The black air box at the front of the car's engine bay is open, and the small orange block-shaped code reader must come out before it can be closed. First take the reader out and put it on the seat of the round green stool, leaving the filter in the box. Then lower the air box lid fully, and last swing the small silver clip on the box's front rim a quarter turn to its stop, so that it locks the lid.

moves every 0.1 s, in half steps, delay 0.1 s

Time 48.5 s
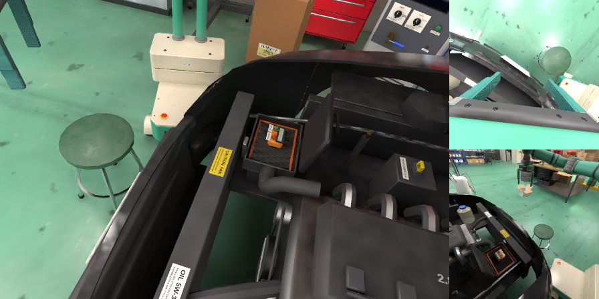C551 R415592373498600498480501598128e393540466

hold
R506504503500498500500
R517508506498494501500
R539520513497486504500
R562530520497480506500
R580540529497474506500
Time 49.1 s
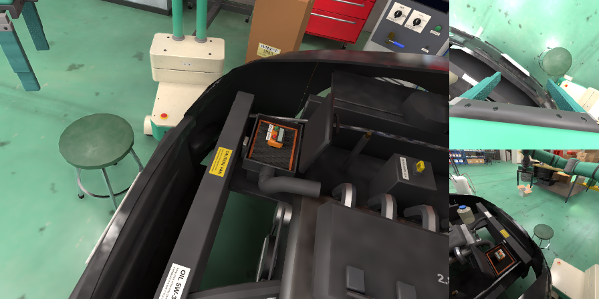C551 R423596376495600496471502596128e392544467

R589544533495468507500e500526504
R594546532495466507500e504524500
R596546533495466507500e510526494
R598548532497466506500e515528489
R595546531495466507500e518526488
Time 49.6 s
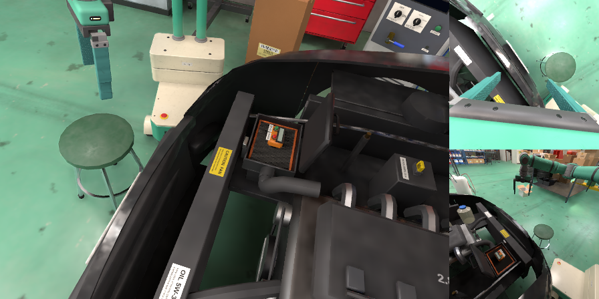C551 R445607384490599489446504584128e393550468

R595548531494466506500e520526487
R595548531493464504500e520526487
R592546529492462502500
R588546526490462503500
R583544525489462501500
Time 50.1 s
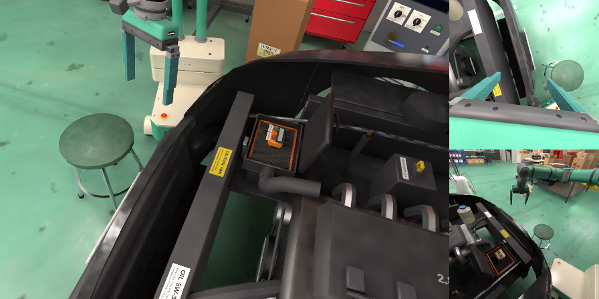C551 R473621393491597478419505558128e400558463

R577542523489464501500
R574540523490464499500
R571538520490462499497
R566536520489462497500
R565536519489462497500e507516501
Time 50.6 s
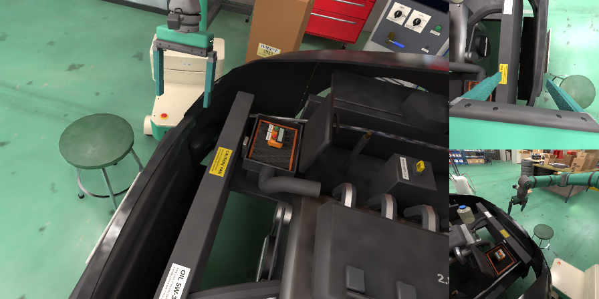C551 R490630398499595468405509530125e403564462

R563534518487462498500
R560532517487462498497
R558532518489464497500
R555532517489464497500
R555530517488462495500
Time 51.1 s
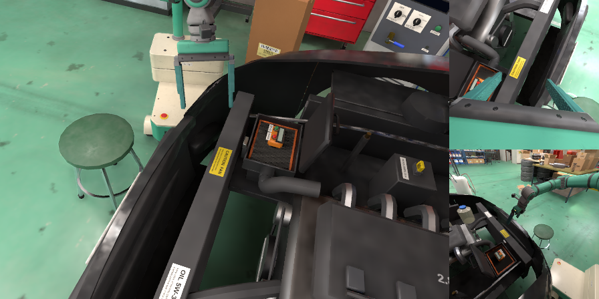C551 R507639403513591460401512495122e405568462

R553528516488462495500
R553528516488464495500
R553528516488464495496
R550528516488462495500
R548526517488462495500
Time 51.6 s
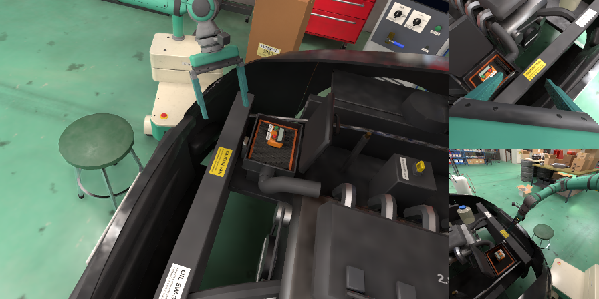C551 R521647408531585458409513461118e406573463

R549526518490464494500
R549528518490464494500
R551528517488462495500
R552528519488462495497
R552530519488464495500
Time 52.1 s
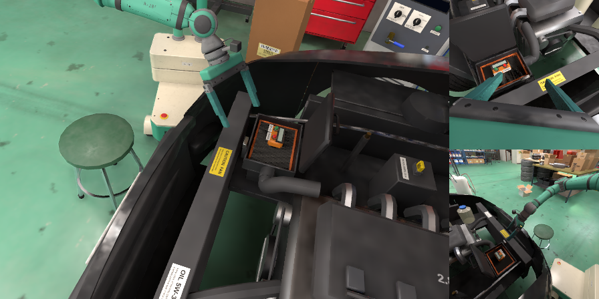C551 R535655413550579463431510428115e409573461

R550530520488464495500
R553530521488462495500e527494478
R554530523488462495497e533492473
R551530522490464494500e540488469
R548528521491468496500
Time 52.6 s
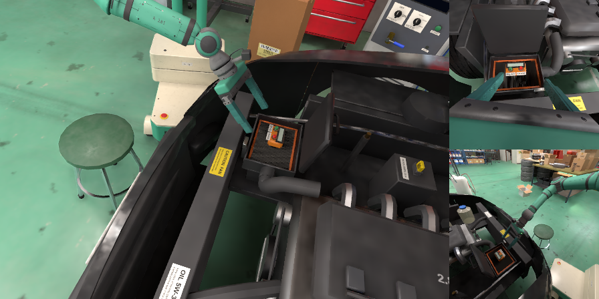C551 R548663418563573473457504410112e415572456

R538524515492474498500
R527516512495482498500
R515508506
hold
R500500500500498500500
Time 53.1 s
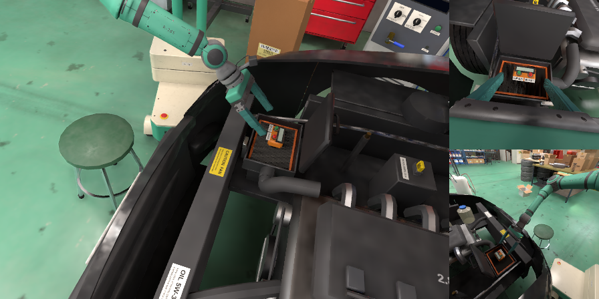C551 R556667422568571481472500404112e424570450

hold
R500500500500500500500
hold
R500500500500500500497
R502504499500500500497
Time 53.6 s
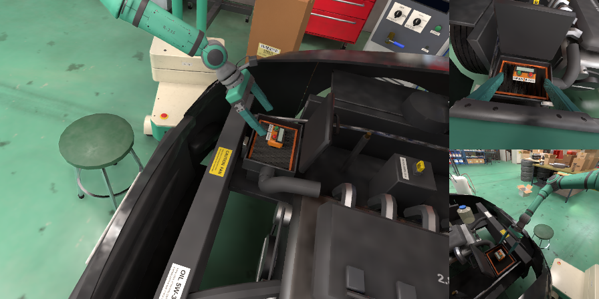C551 R556667422568571481473500404109e424569450

R508512498500500500496
R519526494
R528542489
R534550488
R534548488500502500497
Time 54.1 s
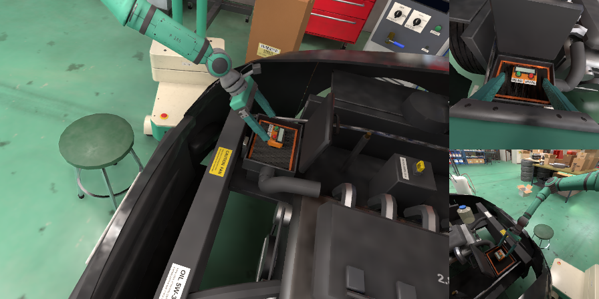C551 R561676420568571481473500404105e432575449

R535544489e539542504
R534540490e539540504
R528534493e533530502
R521526493e526520502
R511514496e514512501
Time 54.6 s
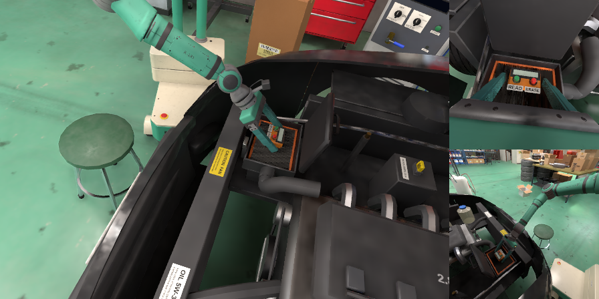C551 R569686417568571481473500404102e441583449

R503504498e504506503
hold
R500500500500500500464
hold
hold
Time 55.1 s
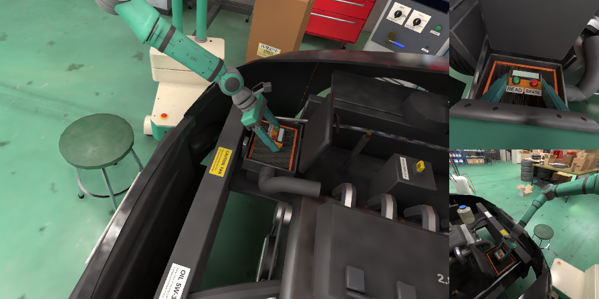C551 R570686417568571481473500404079e442583449

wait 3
R497488499
R493472499
R485444502500502500500
R477422504500504500500
R469406506500504500500e444454502
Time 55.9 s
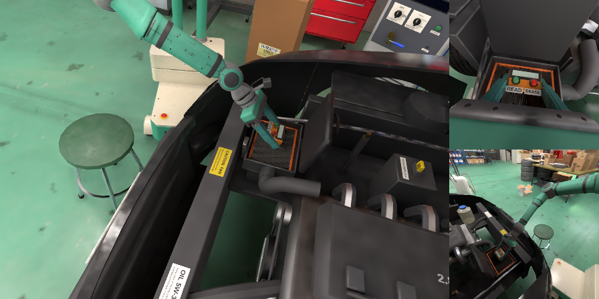C551 R568680417568571480472500404079e439580448

R461404508500506500500
R441414510500508500500
R421434514500512500500
R404460517502514499500
R396484519503516501500e405504567
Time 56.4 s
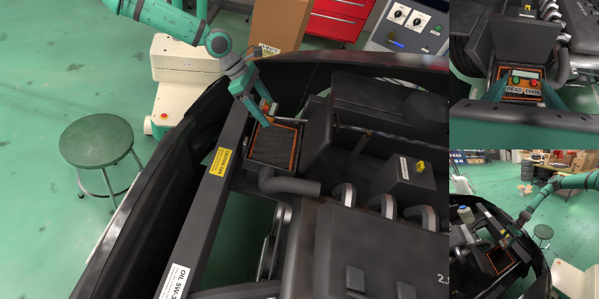C551 R554658420566571475465500406079e420569452

R392498519503518501500
R390504520501518502500
R390506520501518502500
R390506520501518502500e423500589
R390504520501518502500e428498593
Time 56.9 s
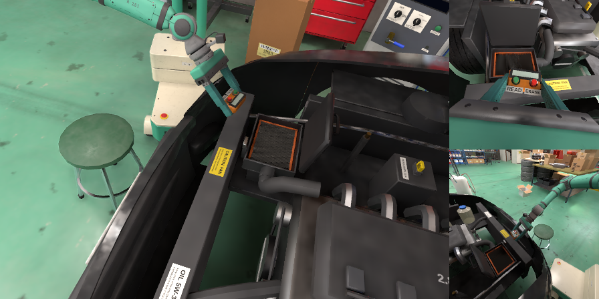C551 R523656425560572464449500414079e391571478

R390506520501518502500e433492593
R390508520501518502500e440488593
R390510520501518502500e445486595
R391514522501518502500e452486595
R393518521501518502500e460488596
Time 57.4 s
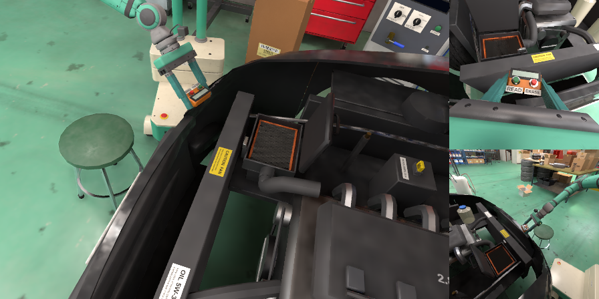C551 R493658430552573455435500424079e375568504

R392524519501518502500e467490596
R392528519501518502500e472490593
R393530518500520500500e478494592
R394536520500520500500e485500588
R396540519501520502500e492504585
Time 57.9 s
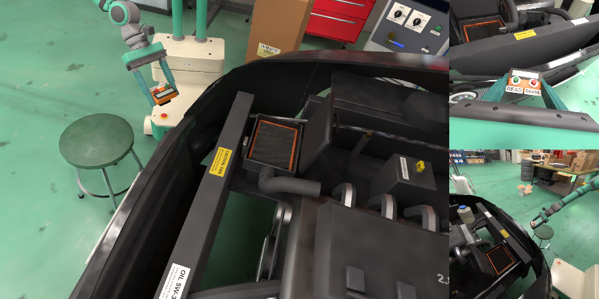C551 R464665436543573447423500437079e368566529

R399544520501518502500e496510580
R401550519500518500500
R402556518500520500500
R406558516498520501500
R409562517498518501500
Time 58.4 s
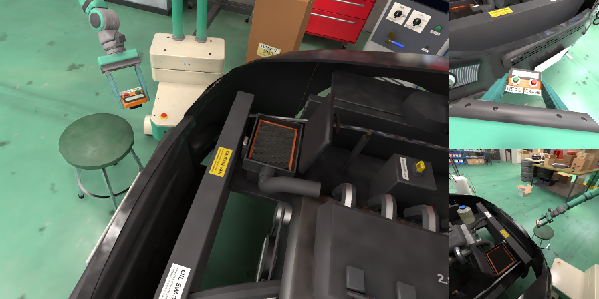C551 R440677440535573441414500449079e368569544

R411566517498518501500
R413570516500520500500
R415570516497520499500
R415570516497518499500
R414570518498518501500
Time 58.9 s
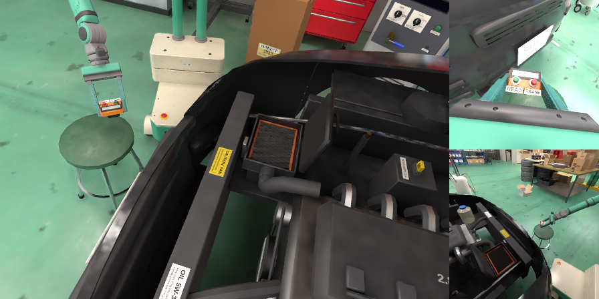C551 R417695444525572435406500465079e372579557

R416570517500518500500
R421566514500518500500
R429558512498516501500
R449540510498512501500
R469524506500508500500
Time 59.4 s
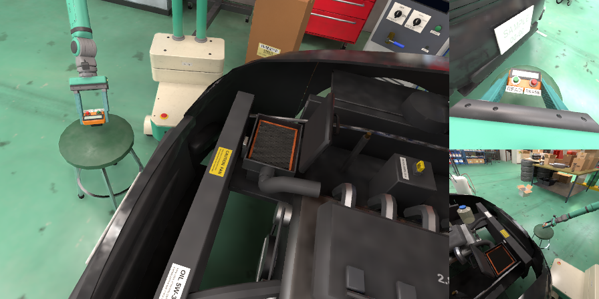C551 R394714448514571431402500480079e380591562

R486512503
hold
R498500501
hold
R500500500
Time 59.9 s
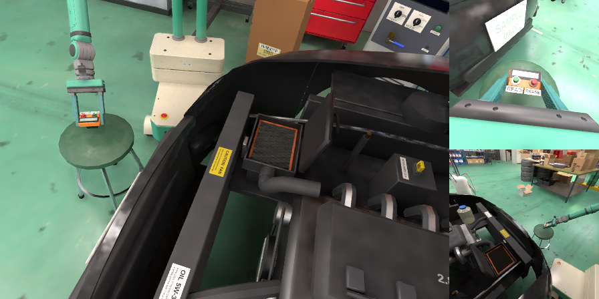C551 R391716449512571431402500483079e381592562

R500510500
R500524500
R500540500
R500552500
R502548499
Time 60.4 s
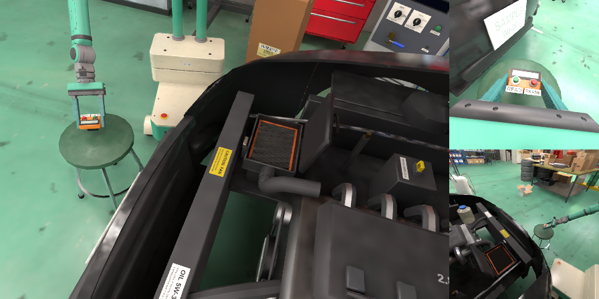C551 R391721449512571431402500483079e383596560

R503534501
R500522500
R498516501
R498508501
hold
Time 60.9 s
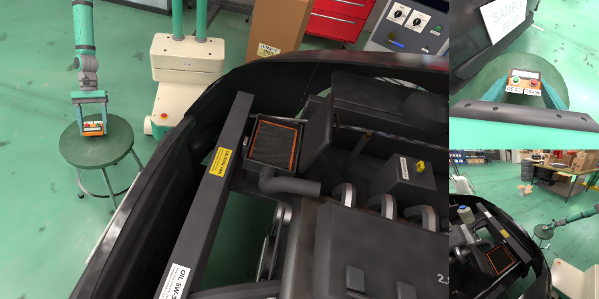C551 R391731449512571431402500483079e387603557

hold
R500504500e499500494
R500506500e501502493
Re502502495
hold
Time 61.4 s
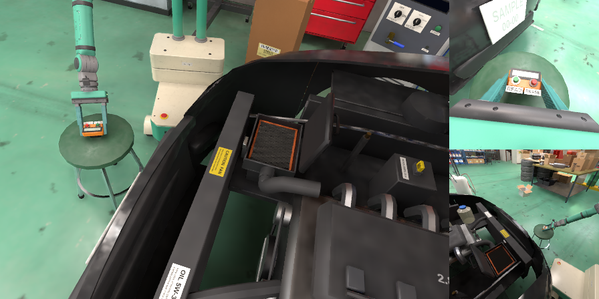C551 R391731449512571430402500483079e387602556

hold
R500506500500500500525
hold
hold
hold
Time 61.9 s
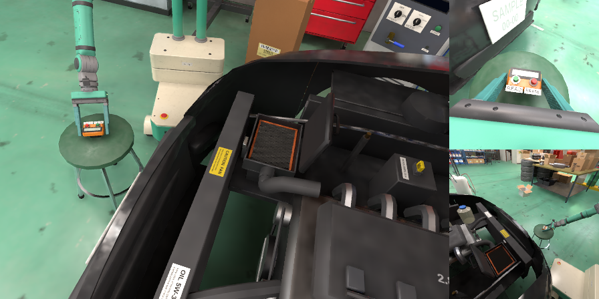C551 R391731449512571430402500483104e387603556

R502500499
hold
hold
hold
R499488503
R498470505
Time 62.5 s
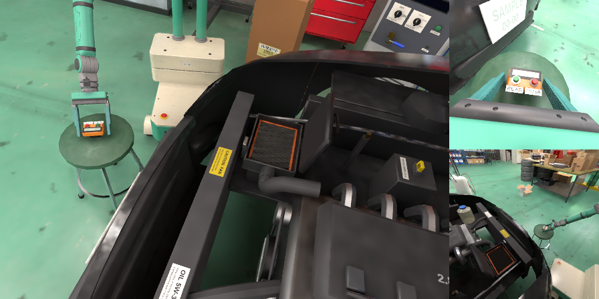C551 R391731449512571430402500483104e387603556

R499444510
R500422512
R514408508500498500500
R535408501500496500493
R563422486500494500500
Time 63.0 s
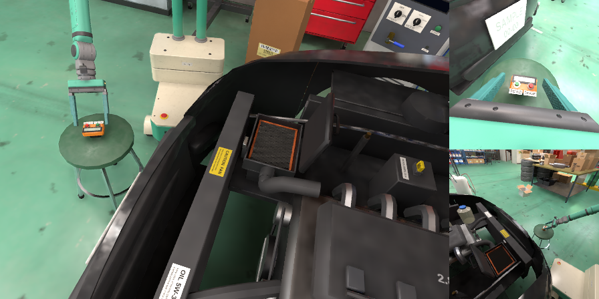C551 R393713451512571431402500482103e380589566

R584438474500492500495e492484507
R594448468502490499500e498498497
R595452470502490499495e500502491
R597450473500492500500e498506485
R595450470500492500495e500508479
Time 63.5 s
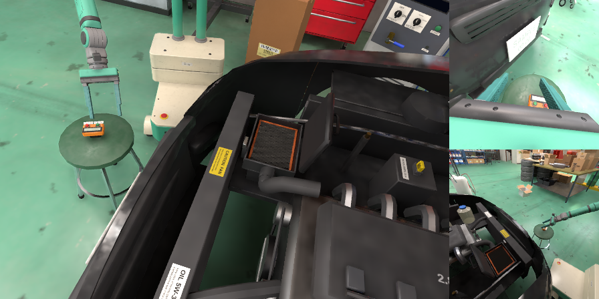C551 R413699445517572433403500476087e379587566

R593450469500492500500
R593452469502492499495
R596452467502492499500e502516458
R597452464500492500495e504520454
R598450466500490500500e506522449
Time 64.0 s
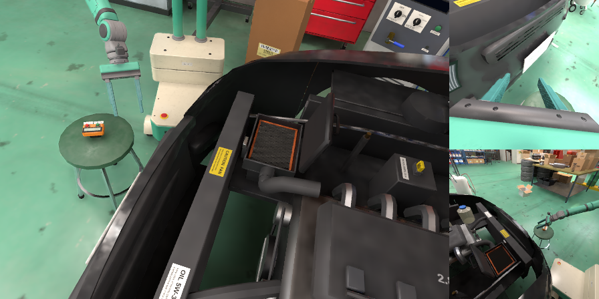C551 R441684437522573435405500469072e379592556

R598452466500490500495e508524441
R597454469502492499500e512526436
R599454468500492500495e517530431
R597456469501492502500e521530427
R597456469500492500495e526532424
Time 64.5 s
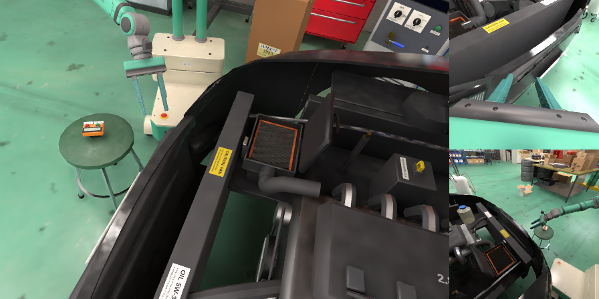C551 R467672428526573437408500461062e383599538

R597456469500492500500e532532422
R599458468500492500495e538532420
R601460467500492500500e545532416
R599460468500492500495e550530413
R599462468500492500500e554526412
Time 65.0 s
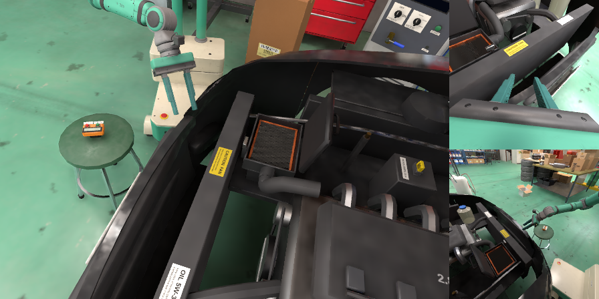C551 R493661420531574440411500454047e394607516

R601464467500492500495e561524413
R602464466500492500500e567522415
R601466467500492500494e570516415
R601468467499492498500e571510417
R601468467499492498495e573504418
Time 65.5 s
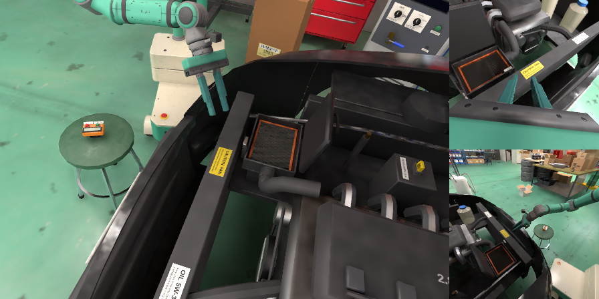C551 R520651411535575443415500448036e411611492

R602468466499492498500e576498419
R603470468500492500495e578492422
R602472466498494501500
R602474466497494499494
R602474466499492498500
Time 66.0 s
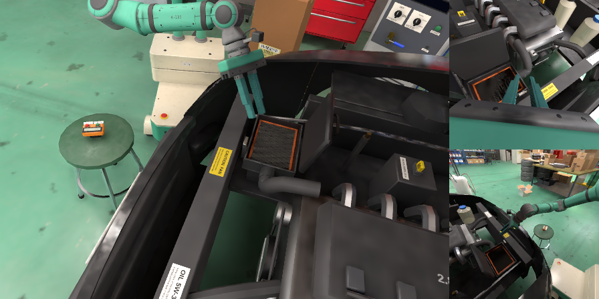C551 R548644402538575446418500442020e433608471

R602474466499492498495
R604474465499492498500
R602476466499492498495
R601476464497492499500
R601476464497492499497
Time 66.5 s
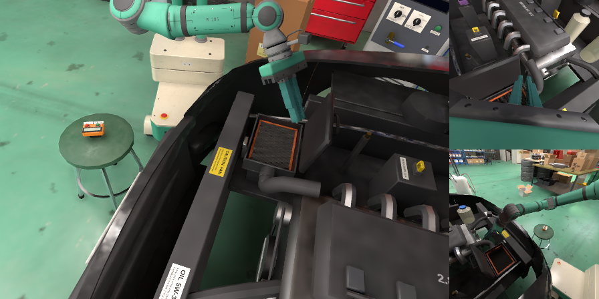C551 R575637394542575449423500437010e456598455

R603474463499492498500
R600476465499494498495
R594484468499494498500
R582498470497494499500
R554528477497496499500
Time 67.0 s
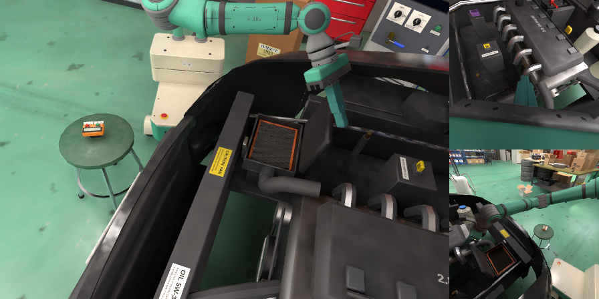C551 R602632386545575452427500432000e479588447

R527558487
R510574492
R503572496
R501556497
R499538498
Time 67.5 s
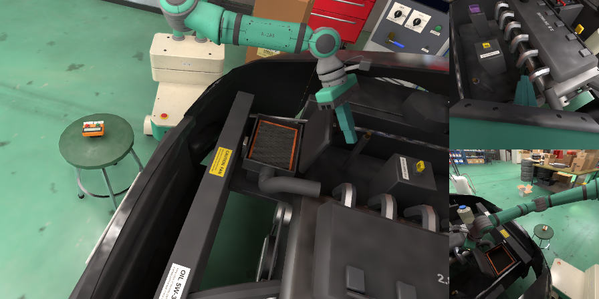C551 R608646383546574452428500431000e484592450

R500518500
hold
hold
R499500498
R497500499
R490496503
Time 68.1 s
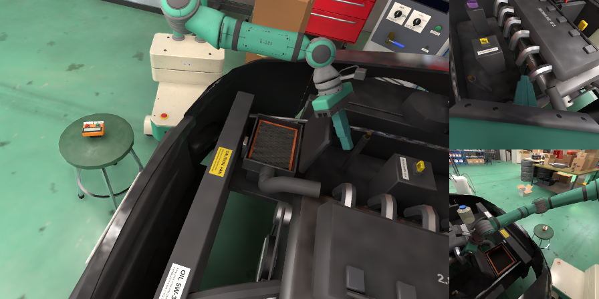C551 R608651383546574451428500431000e484594451

R479492507
R465488511e463512504
R452486513501500502500e453514506
R436484517504500503500e439514506
R425484521
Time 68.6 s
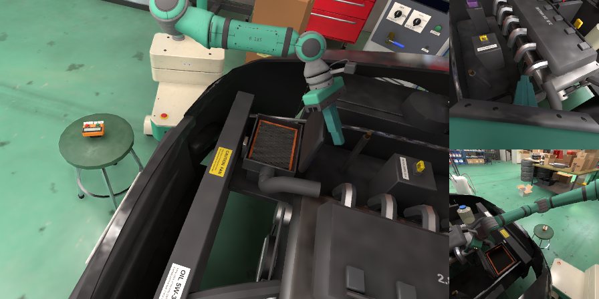C551 R600648386546575452428500431000e477596452

R417488523
R413498525504498503500
R413510525
R413520525503500505500
R418532525
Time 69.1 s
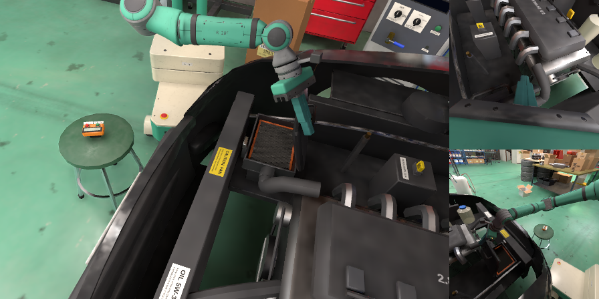C551 R575648393545576454428500431000e452602458

R421540523504500503500
R425550521505500504500
R431558520505500504500
R439566518505500504500
R447572516e469528543
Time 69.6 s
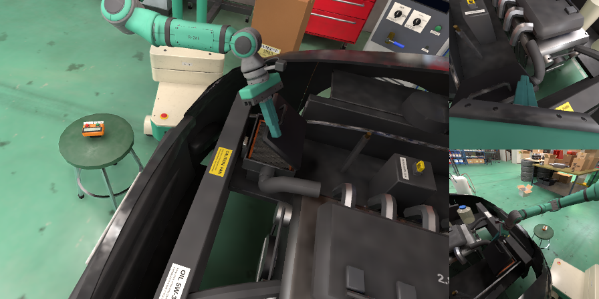C551 R558660398543579456428500431000e439607467

R458572512504500503500e480526538
R470566508504500503500
R480554505
R489542504
R495534503e500496496
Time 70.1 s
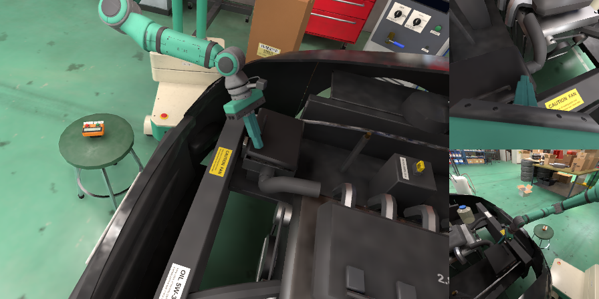C551 R549678400541580457428500431000e434613476

R497532502501500502500e497484483
R497536502e501488486
R497546502
hold
R497548502
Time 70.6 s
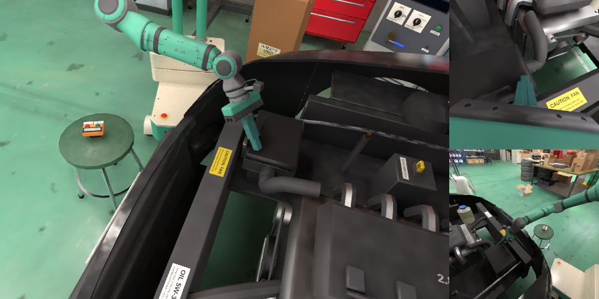C551 R548679400543579456428500430000e432611474

hold
hold
R496536500507502508500
R496520500508504510500
R494488501510510510500
R492456502510516510510
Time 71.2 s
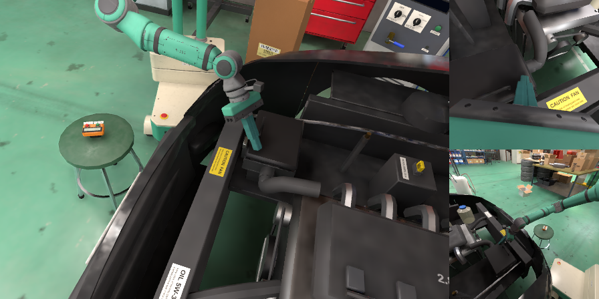C551 R548679400541580457427500432000e433610473

R491442500512522509507
R489460501517528509509
R488480502519532510500
R488490502519534510506
R486496503518534508500
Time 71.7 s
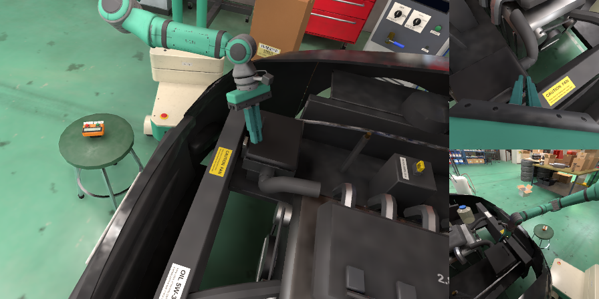C551 R546669401526588460414502448008e438607467

R486498503518532508504
R487498505518532508500
R489500504517532506503
R490500506518532504500
R488502507520532503500
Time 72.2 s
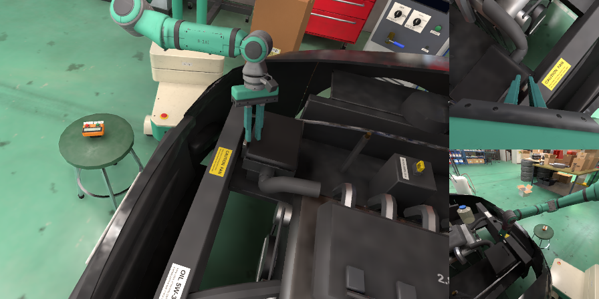C551 R542669402509595471403502477021e448606463

R488504507520532503500
R490506506520532503505
R492506507519532501500
R492506507521532500500
R492504507518530499500
